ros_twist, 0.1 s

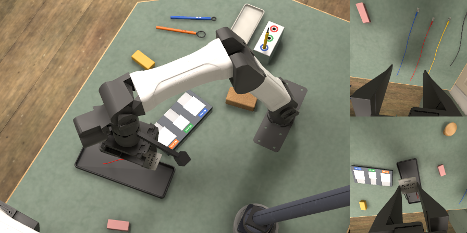R 267 -5 938, -1 0 -100, -9 100 0, 39. L 397 297 919, -4 -1 -100, 3 100 -1, 75. Camera -18 372 2137, 21 -37 -90, -89 -46 -2

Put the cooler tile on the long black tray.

right_twist: {linear: {x: 0.007, y: 0.007, z: -0.050}, angular: {x: 0.00, y: 0.00, z: 0.04}}
right_gripper: {position: 0.038}
left_twist: {linear: {x: 0.000, y: 0.000, z: 0.000}, angular: {x: 0.00, y: 0.00, z: 0.00}}
left_gripper: {position: 0.075}
